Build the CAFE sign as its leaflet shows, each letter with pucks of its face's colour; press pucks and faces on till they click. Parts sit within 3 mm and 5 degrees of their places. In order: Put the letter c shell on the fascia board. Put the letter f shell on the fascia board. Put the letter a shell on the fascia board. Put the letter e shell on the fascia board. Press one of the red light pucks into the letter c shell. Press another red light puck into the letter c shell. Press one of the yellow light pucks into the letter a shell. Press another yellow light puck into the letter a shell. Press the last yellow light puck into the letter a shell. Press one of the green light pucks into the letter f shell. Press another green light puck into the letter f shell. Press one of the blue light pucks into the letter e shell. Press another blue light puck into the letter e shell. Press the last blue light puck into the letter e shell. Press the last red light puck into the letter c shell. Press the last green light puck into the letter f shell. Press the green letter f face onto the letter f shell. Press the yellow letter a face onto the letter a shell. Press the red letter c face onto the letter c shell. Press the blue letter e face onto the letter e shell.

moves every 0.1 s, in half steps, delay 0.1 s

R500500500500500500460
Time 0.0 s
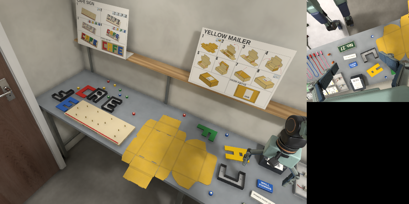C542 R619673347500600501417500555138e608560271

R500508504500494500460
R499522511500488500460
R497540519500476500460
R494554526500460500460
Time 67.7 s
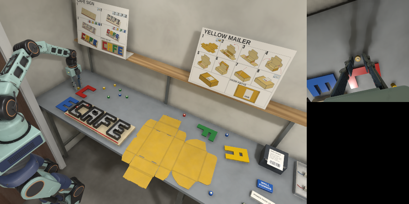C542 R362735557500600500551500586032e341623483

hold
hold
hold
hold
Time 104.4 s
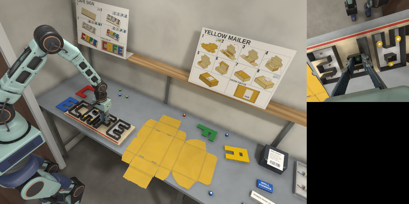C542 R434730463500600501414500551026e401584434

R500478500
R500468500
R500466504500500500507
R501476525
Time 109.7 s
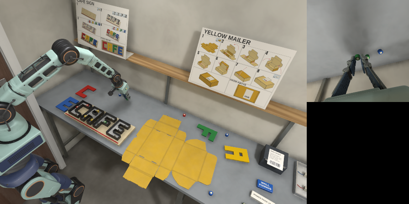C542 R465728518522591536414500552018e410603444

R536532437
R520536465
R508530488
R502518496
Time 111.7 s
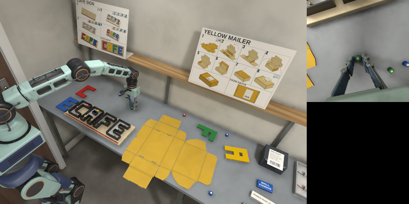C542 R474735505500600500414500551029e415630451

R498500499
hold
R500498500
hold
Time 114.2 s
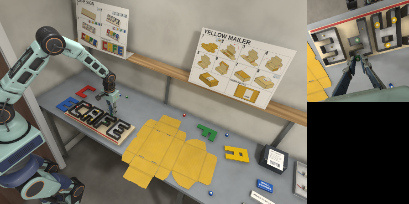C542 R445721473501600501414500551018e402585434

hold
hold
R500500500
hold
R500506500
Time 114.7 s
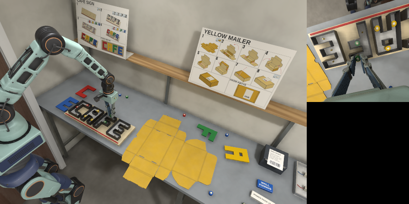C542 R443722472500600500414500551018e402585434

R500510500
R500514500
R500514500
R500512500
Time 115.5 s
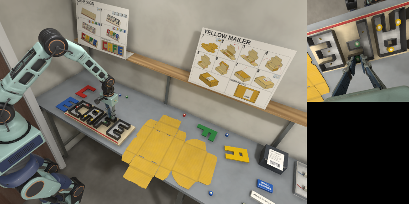C542 R443728472500600500414500551018e404588435

R500522500
R500516500
hold
hold
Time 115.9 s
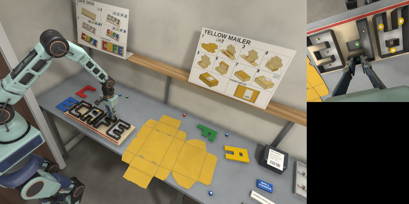C542 R443729472500600500414500551018e405590436

R500508500
R500502500500500500510
R500500500500500500508
hold
hold
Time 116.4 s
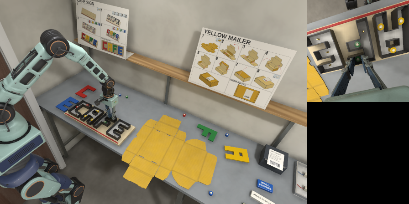C542 R443730472500600500414500551028e404589436

hold
hold
R499490502
R500478500
R500468500
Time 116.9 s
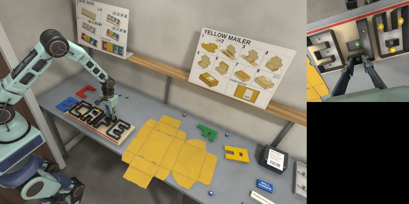C542 R443729472500600500414500551026e404589436

R498466504500500500506
R500478527
R502490555503500499500
R504502582505500498500
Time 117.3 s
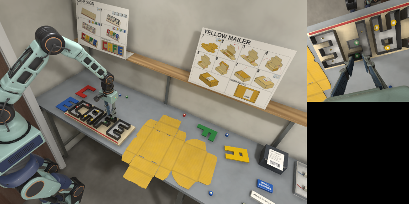C542 R443722474501600501414500551032e401586435

R504506600507500495500
R505508610510500494500
R504508616513500493500
R504508616513500493500
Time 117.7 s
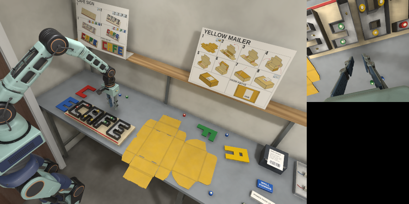C542 R444723495503600505414500551032e400592444

R504508616513500491500
R505508614513500491500
R506508613513500493500
R504508598510500494500
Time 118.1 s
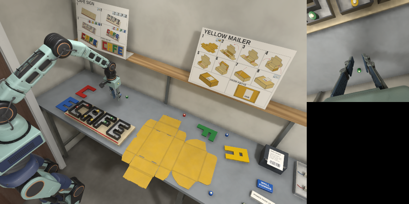C542 R445725520508599514414500551032e399601454

R504510582507500495500
R504514555
R504518529
R504510511503500499500
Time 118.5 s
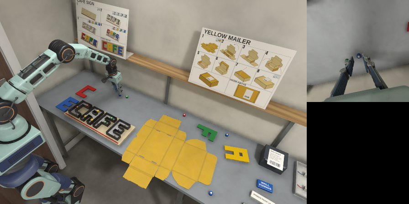C542 R445727538511598518414500551032e397613462

hold
hold
R502500501
hold
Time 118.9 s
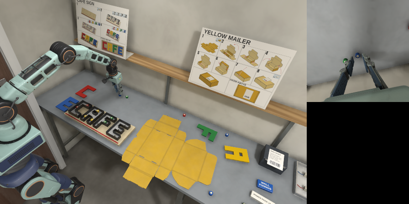C542 R446728539511598519414500551033e397614463

hold
R502510501
R503520504
R503528504
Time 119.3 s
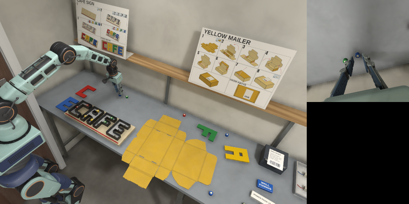C542 R446729539511597519414500551033e397615463

R503528504
R503520504
R503514504
R501508503
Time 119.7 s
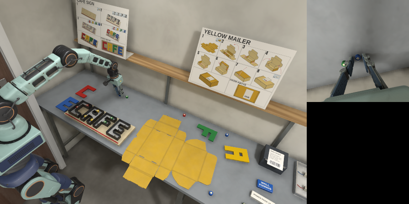C542 R447735540511598519414500551032e398620464

hold
hold
R500502500500500500476
hold
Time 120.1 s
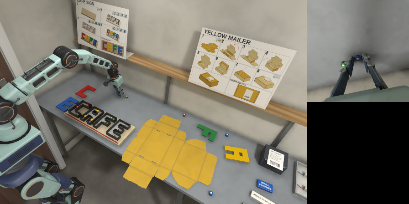C542 R447736541511597519414500551033e398621465

hold
hold
hold
hold
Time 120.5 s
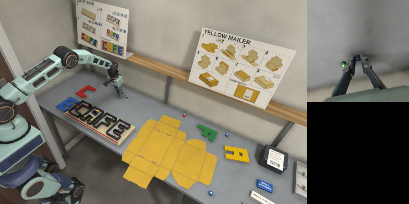C542 R447736541511597519414500551019e398621465

hold
hold
R499492488
R500486473
R503486450
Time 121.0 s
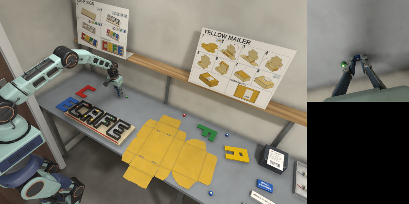C542 R447735540511598519414500551018e398620464

R505494431
R506498425
R504502430
R501508453
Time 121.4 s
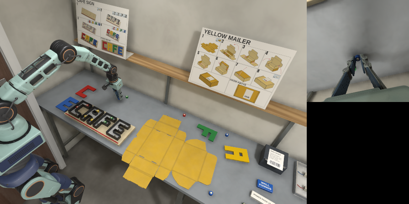C542 R448733526512597520414500551018e400609458

R502512474
R500510491
R502506496500500500510
hold
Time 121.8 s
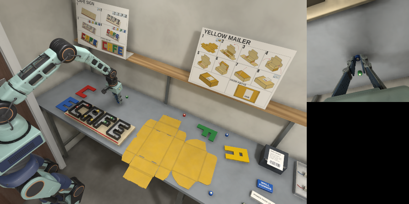C542 R448735520511597519414500551018e402607455

hold
hold
R499500502497500501500
R499500502488500505500
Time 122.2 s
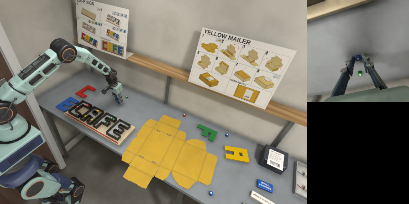C542 R448736520511597520414500551029e402607455

R501500503480500513500
R503500504475500514500
R501500503475500514500
R499500502485500508500
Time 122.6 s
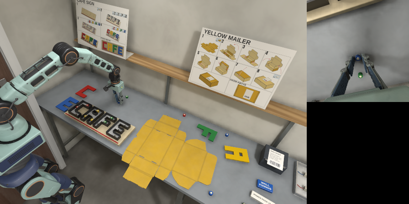C542 R448735520504600507414500551029e403614459

hold
R500500500500500500500
hold
hold
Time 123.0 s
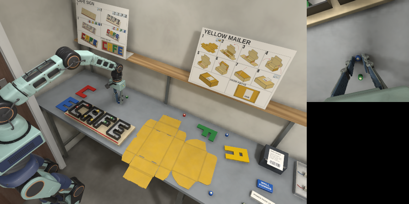C542 R448735520500600500414500551029e403620461

R500498500
R498498499500500500480
hold
R500500500
hold
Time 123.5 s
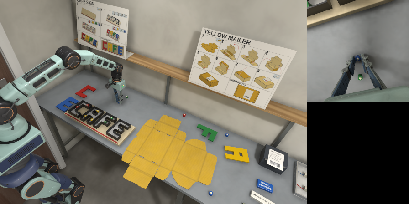C542 R448735520500600500414500551019e403619461

hold
hold
hold
hold
R500484496
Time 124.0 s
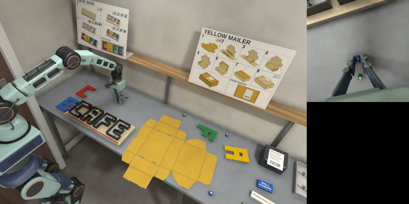C542 R448735520500600500414500551018e403619461

R502468487
R505460462e509450469
R510462436e513438455
R513468408e512430445
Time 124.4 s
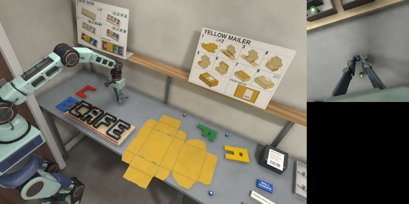C542 R449730517501600500414501551018e403613458

R513476388e513432439
R515482380499500502500e513438435
R515482380e510446436
R515482380
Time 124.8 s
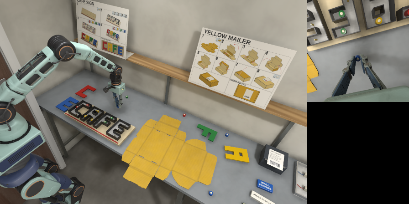C542 R452724494501600501414500551018e406598444

R514482382
R515482380
R515484385499500502500
R514490395
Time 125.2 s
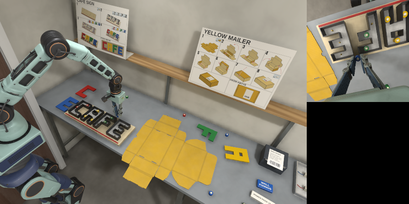C542 R456720465501600501414500551018e407586426

R511498416
R508512448
R504522478
R501518494
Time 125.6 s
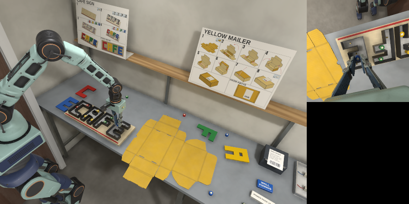C542 R458720450500600501414500551018e408584420

hold
hold
hold
R500506500
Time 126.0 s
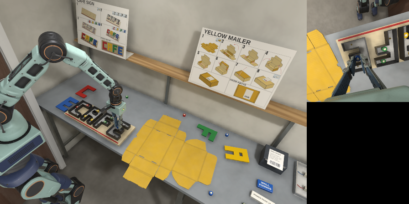C542 R458722449500600500414500551018e409585420

R500514500
R502516501
R502514501
R500512500
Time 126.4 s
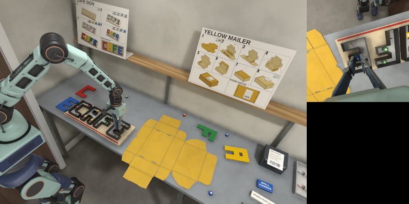C542 R458724449500600500414500551018e410587420

R499512497
R499514497
R500518500
R500522500
